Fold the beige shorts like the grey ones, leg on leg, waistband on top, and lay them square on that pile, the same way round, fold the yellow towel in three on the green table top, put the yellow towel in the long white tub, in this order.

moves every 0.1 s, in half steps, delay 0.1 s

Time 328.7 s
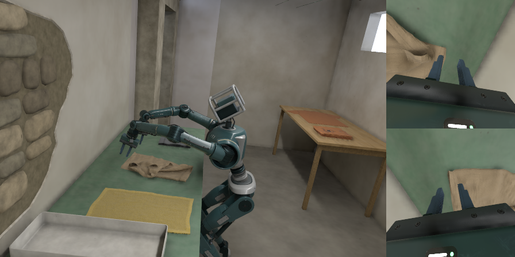C518 R416693728480598502598520491033e496634759 L406690666468595503406468509033e484632619

R533474464499500495500 L545456433499500490500
R535476461500500496503 L548460428499500490504
R538476460501500494500 L550464425499500490500
R539478458500500493504 L552466424499500490503
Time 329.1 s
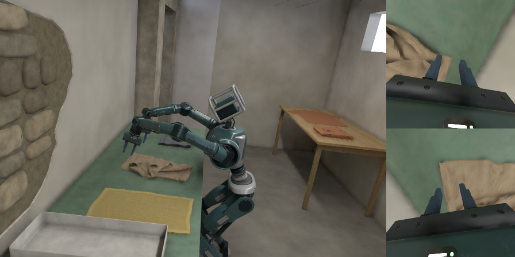C518 R423688721483599501598517491039e497630758 L415680651474596503404473509040e489624604

R539480458499500495500e507476488 L554470430499500490500
R541484459499500495500 L553474434499500490500
R540484461499500495500 L550478439499500490500
R536486463500500493500 L550482444501498491500
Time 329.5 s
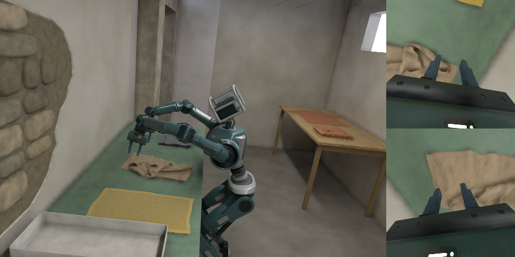C518 R432683711487599501599513491043e499625756 L426674636480598502402480509043e497620590

R535486465 L551486449501498491500e538490455
R536488463500500496503 L553488450499500490503
R539488463499500495500 L553488455498502492500
R539490463500500493500 L554490453499500490500
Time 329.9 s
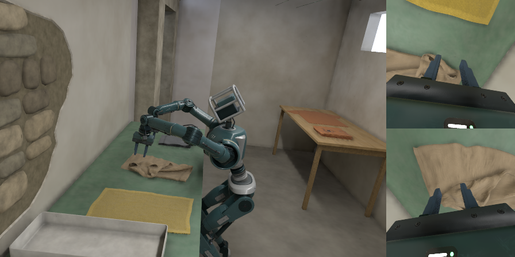C518 R439680703491600501599509491043e500622754 L437670624486599502401486509044e506618579

R540490464500500493500 L556490454499500490500
R541492462 L558490458499500490500
R543492460499500495500 L560492459499500490500
R543492460500498493500 L562494458499500490500
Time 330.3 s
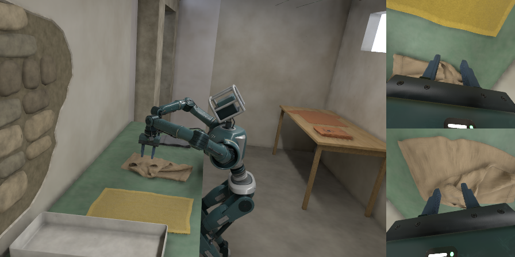C518 R448678695495600500599505491046e500619751 L449668614492600501401492509046e514620570

R544494461 L562496458499500490500
R542498465500500496500e506484483 L559498463498500492500
R528500477 L538498479499500495500
R508500491 L514500492
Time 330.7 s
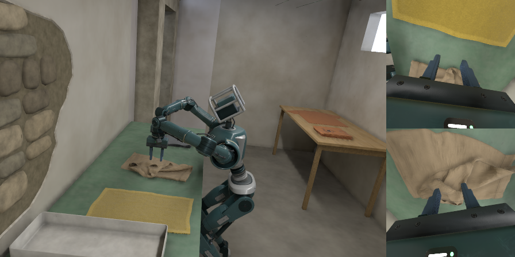C518 R457677687499600500600501491046e501617748 L462667606499600500400499509046e522624562

hold
hold
hold
hold
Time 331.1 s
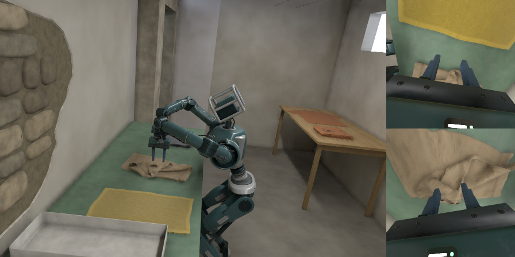C518 R458677686500600500600500491046e501616747 L464667605500600500400500509046e524624561

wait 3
R500502484
R502506466
R501510452499500502500 L501500498
R501514447
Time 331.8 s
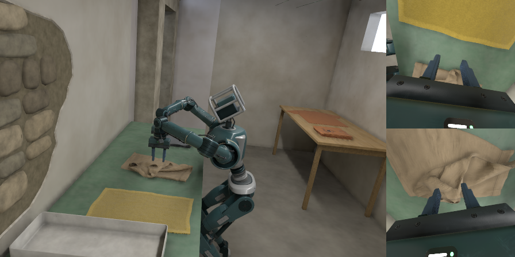C518 R458677682500600500600500491046e501617744 L463667605500600500400500509046e523624561

R502520443501500503500
R502526443501500503500
R502530443500500504500
R500532446
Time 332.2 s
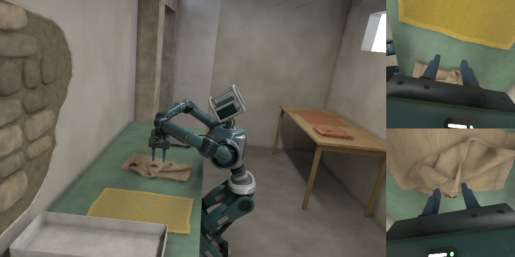C518 R458682670498600500600502491046e499619734 L464667604500600500400500509046e524624561

R500536449501500503500
R500538453501500503500
R500540458
R498544464498500503500
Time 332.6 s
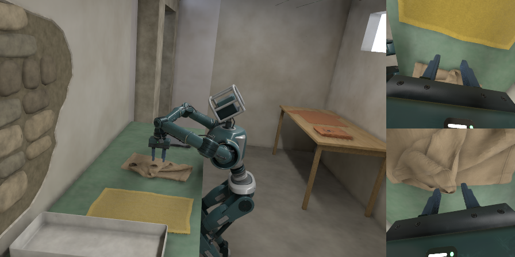C518 R458689659496600501600504491046e497624724 L464667604500600500400500509046e524624561

R500546469
R501546475501500503500
R500542481
R499536486
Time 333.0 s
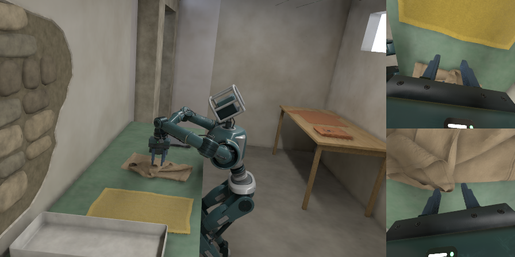C518 R458699653494600501599506491046e496630717 L464667604500600500400500509046e524624561

R500520493
hold
R500500500499500502500
hold
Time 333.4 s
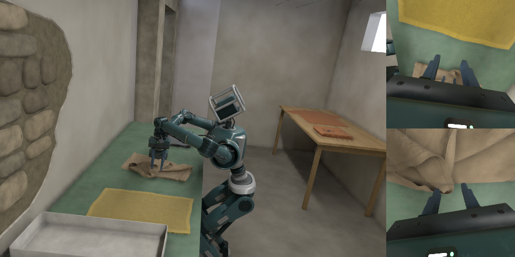C518 R458703651494600501599506491046e496632715 L464667604500600500400500509046e524624561

hold
hold
R500504500
R500508500
R500512500e500500496
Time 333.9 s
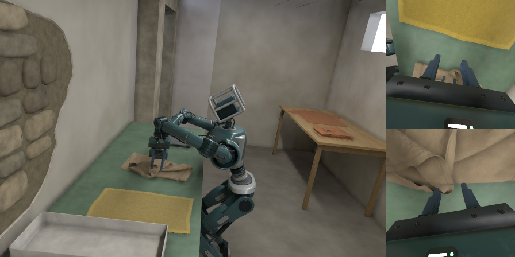C518 R458704651493600500599507491046e495632716 L464667604500600500400500509046e524624560

R500512500
R499512502 L500500500
R499512502
R500512500
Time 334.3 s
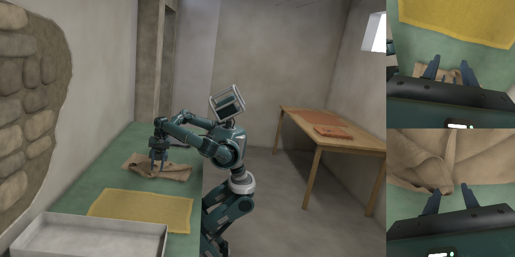C518 R458706651493600500599507491046e495633715 L464667604500600500400500509046e524624560

R500512500
R500512500
R499512502
R499512502
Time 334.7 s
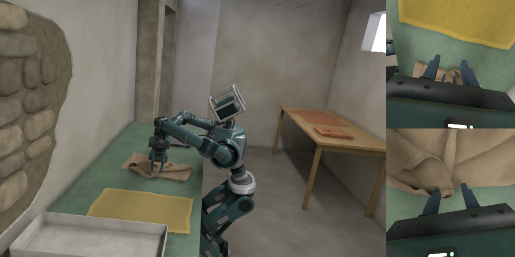C518 R458709651493600500599507491046e495634715 L464667604500600500400500509046e524624560

R499512502
R500512500
R500512500
R500512500
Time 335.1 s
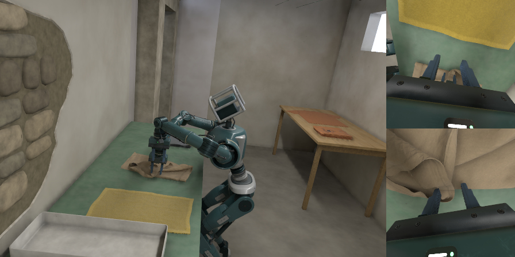C518 R458711651493600500599507491046e495635715 L464667604500600500400500509046e524624560

R500510500
hold
hold
hold
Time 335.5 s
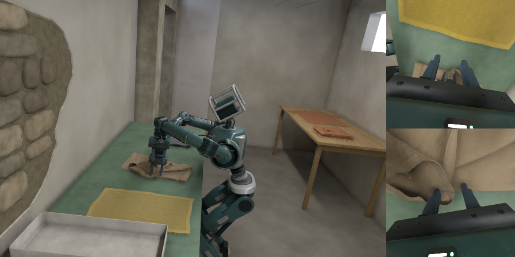C518 R458713651493600500599507491046e494636715 L464667604500600500400500509046e524624560

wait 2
R497502501500500500494
R495504501501500503490
R493504500501500503490
R493502500501500503493
R493500500501502503500
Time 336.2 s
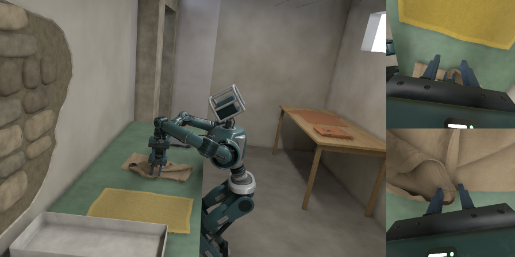C518 R457714651492600501599508491033e494637715 L464667604500600500400500509046e524624560

R493500500500500504494
R493500500500500504500
R495500501500500504494
R493500500500500504500
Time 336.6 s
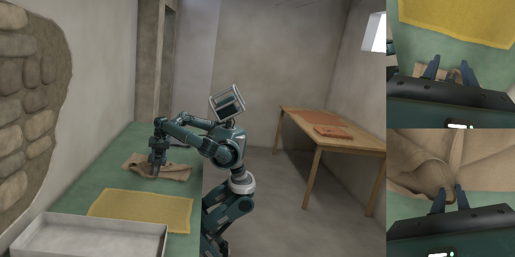C518 R455714651489599501599511491023e494636714 L464667604500600500400500509046e524624560

R493500500500500504495
R493500500501500503500
R495500501502500501496
R493500500
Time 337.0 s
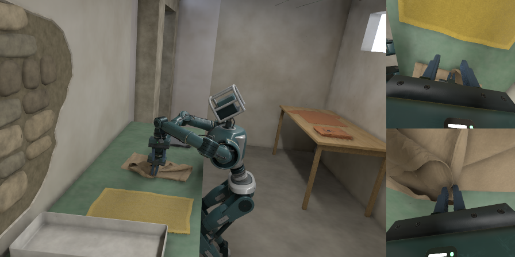C518 R454714651486599501599514491012e495636714 L464667604500600500400500509046e524624560

R493500500500500500495
hold
R497500501
hold
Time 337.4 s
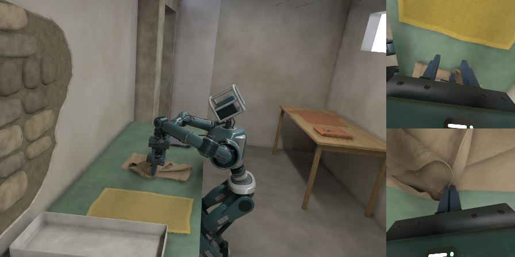C518 R453714652486599501599514491002e495637714 L464667604500600500400500509046e524624560

hold
R500500500
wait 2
R500488500499498497500
R499474502500496496500
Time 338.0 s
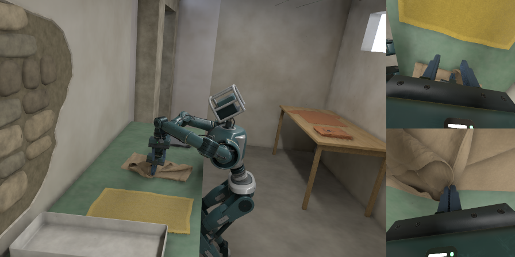C518 R453714652486599501599514491002e495637714 L464667604500600500400500509046e524624560

R499462506500494496500
R499458509500492493500
R498456511500490493500
R496456514500490493500
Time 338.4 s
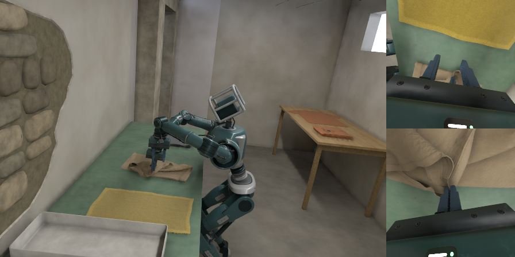C518 R452705653491600500599509496002e495634716 L464667604500600500400500509046e524624560

R497456517501486494500
R496458523501482494500
R493462526500482496500
R490466529501484498500
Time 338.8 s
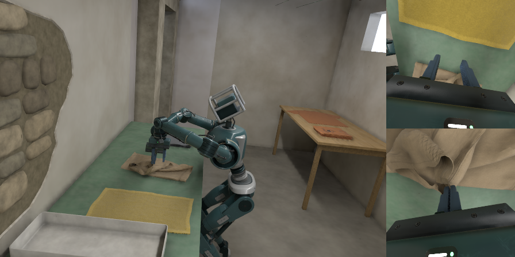C518 R451696657495600500600505507002e495632719 L464667604500600500400500509046e524624560

R491472527501486498500
R494478522502488497500
R496488514501492498500
hold
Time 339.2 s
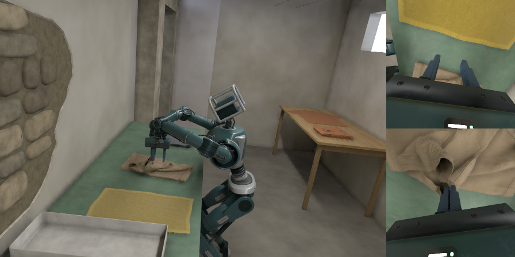C518 R450691662497600500599503517002e495629723 L464667605500600500400500509046e524624560

R500500500
hold
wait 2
R499488506500496500500
R495478513500492500500
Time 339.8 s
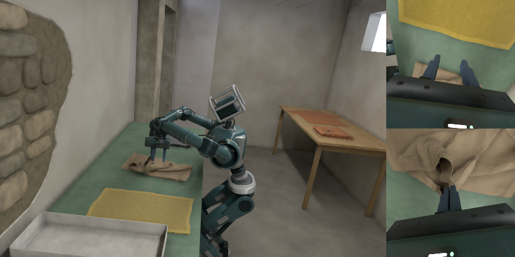C518 R450690663496600500598504517002e495629724 L464667604500600500400500509046e524624560

R493470519500490500500
R493468519501490498500
R492466521501490498500
R491468523500488500500
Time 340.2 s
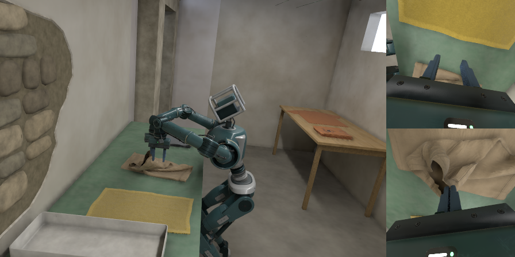C518 R448684666497600500597503524002e495627726 L464667604500600500400500509046e524624560

R489468526500486500500
R489466526500486500500
R487466530502486501500
R489470531502486501500
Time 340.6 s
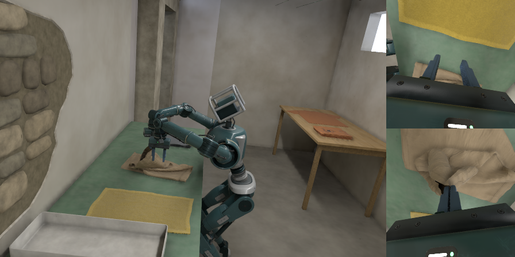C518 R446677672497600500594503534002e496625729 L464667604500600500400500509046e524624560

R488474532501484498500
R484478535501484498500
R485484537500484500500
R485490537502484501500
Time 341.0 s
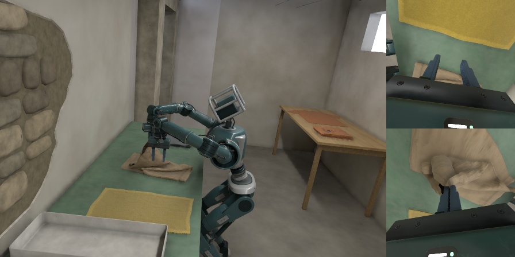C518 R443671679497600500590503544002e496623733 L464667604500600500400500509046e524624560

R484496539502482501500
R480502542502482501500
R479506546502484501500
R478508548503484502500
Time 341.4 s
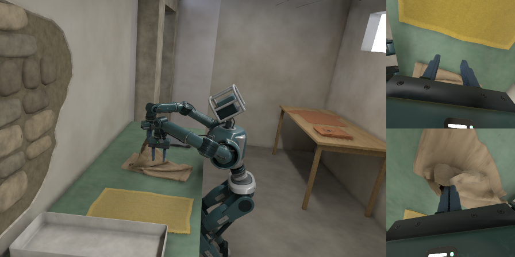C518 R439671688496600500583503555002e496624738 L464667604500600500400500509046e524624560

R478512548503484502500
R477514549502484501500
R475516550502482501500
R474518552503482502500
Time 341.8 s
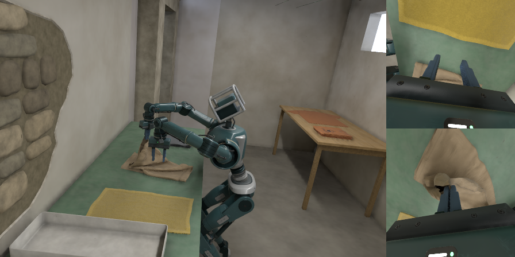C518 R435673699495600502576503565002e496626744 L464667604500600500400500509046e524624560

R475520550503484502500
R475520550502484501500
R476522548502484501500
R476524544503482502500
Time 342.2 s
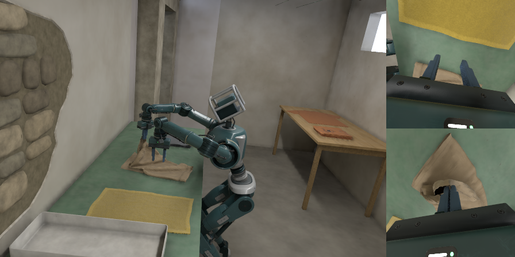C518 R430678710494600503567502574002e495629749 L464667604500600500400500509046e524624560

R478522540503482502500
R478522540502484501500
R478524536501486503500
R479526532501486503500
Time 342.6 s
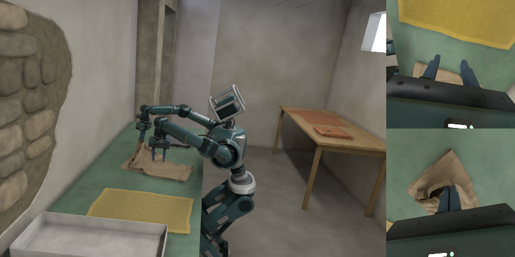C518 R425683719493600503558501582002e494633753 L464667604500600500400500509046e524624560

R481528531501486503500
R481530528500488504500
R482532526500488504500
R483534525501488503500
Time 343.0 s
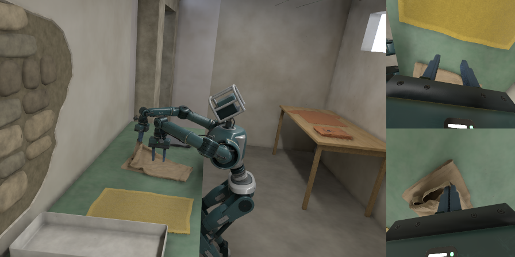C518 R421689725490599503550503587002e494636756 L464667604500600500400500509046e524624560

R484534523501488503500
R485534521501490503500
R486532520501490503500e498512503
R487532518499490502500
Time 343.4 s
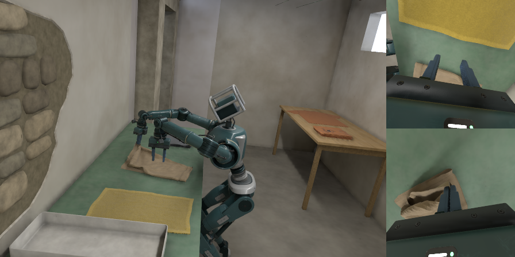C518 R418697730488599502542503591002e493641758 L464667604500600500400500509046e524624560

R488530516499492502500
R490528513501492503500
R491526511501492503500
R492524509501494503500
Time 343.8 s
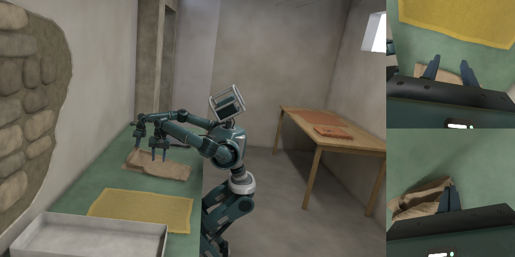C518 R415703733487599501536504593002e493644759 L464667604500600500400500509046e524624561

R493514508500496500500
hold
hold
hold
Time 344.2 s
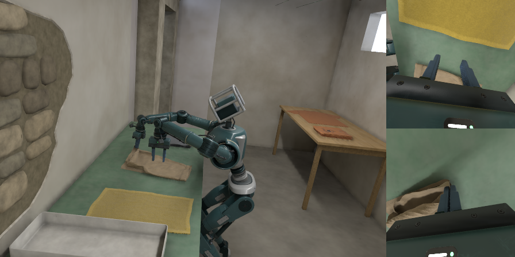C518 R414706734487599501534504594002e492646759 L464667604500600500400500509046e524624561

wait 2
L499500502
L488500512500504500500
L477500523499510502497
L470502531498514503500
L467502536500516504500e474480528
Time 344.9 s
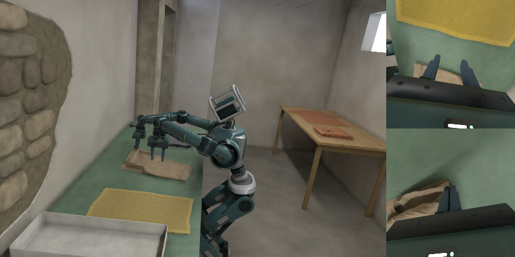C518 R414706734487599501534504594002e492646759 L461667607500600500401500513046e521623563

L463504538500518504500
L459504541500520504500
L457506544500520504500
L458506547500522504500
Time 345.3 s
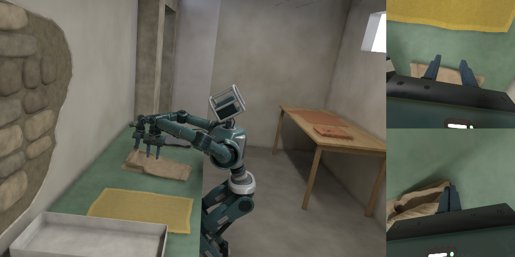C518 R414706734487599501534504594002e492646759 L454668615497600499403497526043e515619569

L457508549500522504497
L453510551499524506500
R500500500 L454512554499524506500
L454512554499526506500
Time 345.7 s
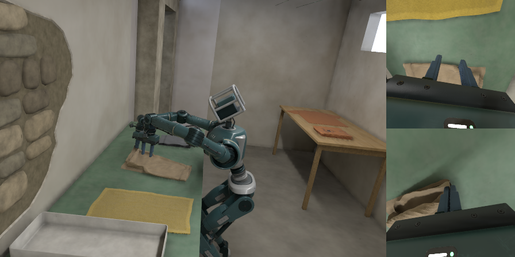C518 R414706734487599501534504594002e492646759 L444669626494600500409494541040e506618578

L455514555499526506500
L454516557499526506497
L455516559499526506500
L456516558499526506500
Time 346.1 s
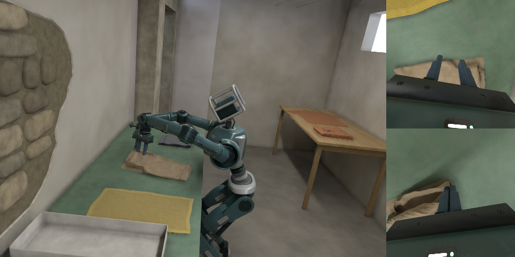C518 R414706734487599501534504594002e492646759 L435672638490599500419491558037e498620589

L457518556499528506500
L459520557497528505500
L461522558496526507500
L461526558496526507500
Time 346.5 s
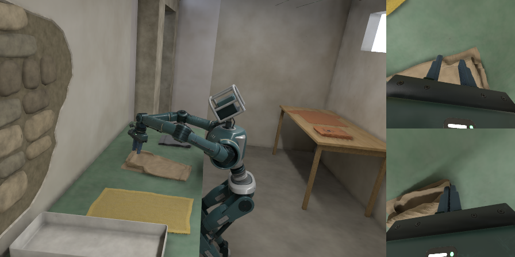C518 R414706734487599501534504594002e492646759 L425676650486599501433490574037e490623601

L463530555496526507500
L464534556496524507500
L467534555495524509500
L469536551496524507500
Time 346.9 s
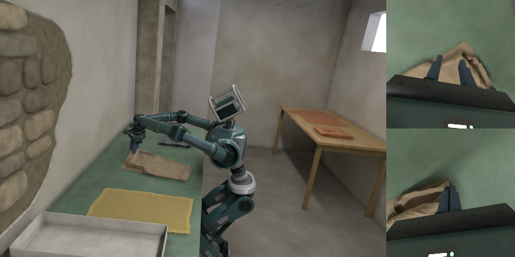C518 R414706734487599501534504594002e492646759 L418683663482598501448490585037e485629613

L471536548496522507500
L472536546496522507500
L475536546496520507500
L477536542497520505500
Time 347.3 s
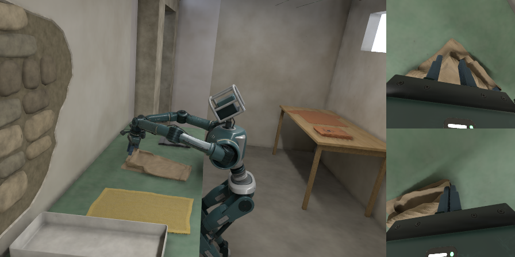C518 R414706734487599501534504594002e492646759 L411690673477597501465490593037e482635625

L479532539497518505500
L481530535497516505500
L484528530498514503500
L486524527498512503500
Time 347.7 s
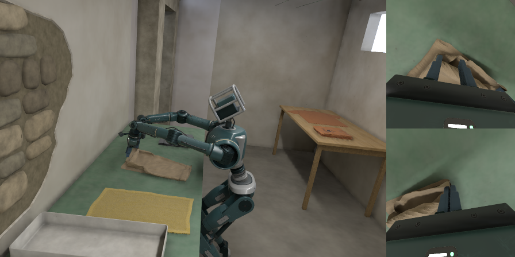C518 R414706734487599501534504594002e492646759 L407698682474597502478492597037e482643636

L492514516
L499506506499502502500
hold
hold
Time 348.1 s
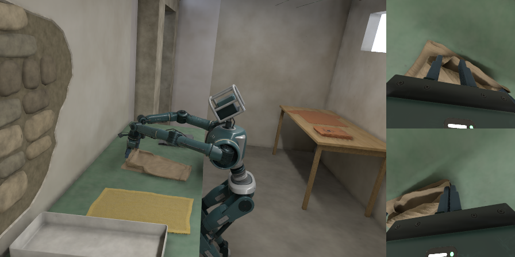C518 R414706734487599501534504594002e492646759 L405701686473596503483492598037e482646641

L498498499
hold
L500500500498504499500
L503502499498508499500
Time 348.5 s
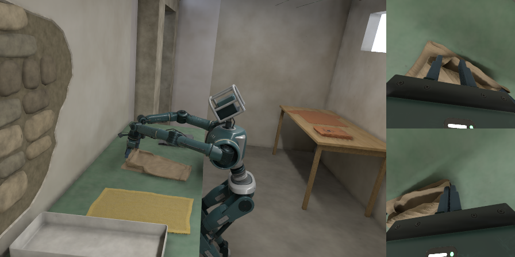C518 R414706734487599501534504594002e492646759 L405701686472596503483492598037e482646641

L503504499498510499500
L501504498496510500500
L503508499496512500500
L503512499496514500500
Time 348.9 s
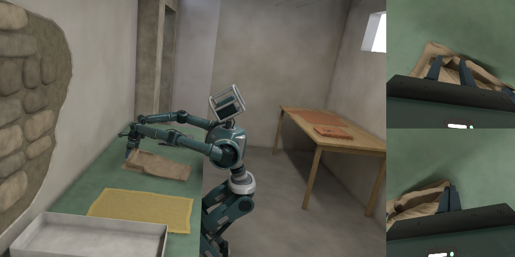C518 R414706734487599501534504594002e492646759 L406702685473596503490495599037e482647641

L501512498496512500500
L502512501497510498500
L502512501498510499500
L501512498498510499500
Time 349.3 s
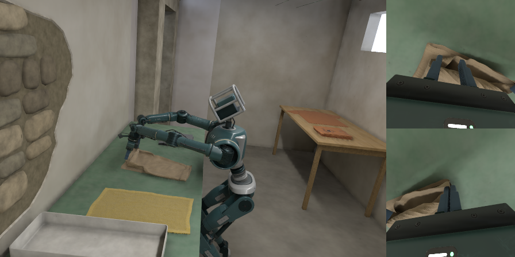C518 R414706734487599501534504594002e492646759 L406704685474596502499498600037e482648641

L501512498497510501500
L502512501497510501500
L502510501498508499500
L500510500498506499500
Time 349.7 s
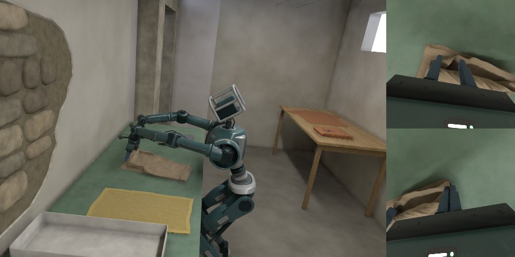C518 R414706734487599501534504594002e492646759 L406707685474597502506499600037e481649640

L500512500498506499500
L500512500498506499500
L502512501498506499500
L502512501498504499500
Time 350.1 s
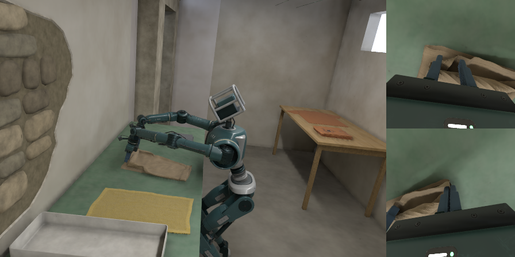C518 R414706734487599501534504594002e492646759 L406709685475597502511500599037e481650640

L501512498498504499500
L501512498498504499500
L500512500500504500500
L500512500500504500500
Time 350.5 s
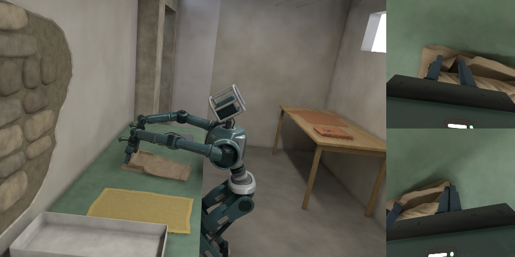C518 R414706734487599501534504594002e492646759 L407712685476597502514502599037e481652641

L500512500498504499497
L500512500498504499496
L500508500
L499504497500500500503
